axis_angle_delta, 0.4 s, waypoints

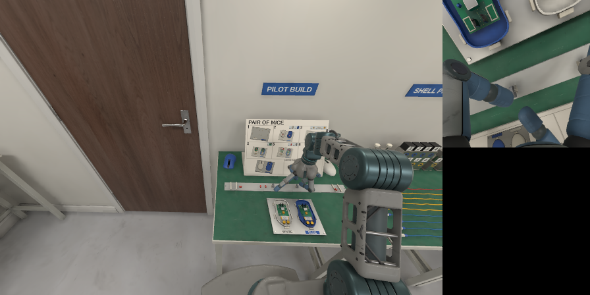R 477 -293 42, 0 0 -100, 98 20 0, 16, tips 0 -18 128, 124 0 138, 0 17 128, -124 0 138. Base. Camera 24 150 707, 76 -11 -64, -15 -99 0

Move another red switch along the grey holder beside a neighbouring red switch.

position: 3.2 14.3 -1.3; rotation: 0.05 0.00 -1.00 5.2; gripper: 1.6; thumb: 0.0 0.1 0.0; index: 0.0 0.0 0.0; middle: 0.0 0.0 0.0; ring: 0.1 0.0 0.0
base: 0.0 0.0 0.0
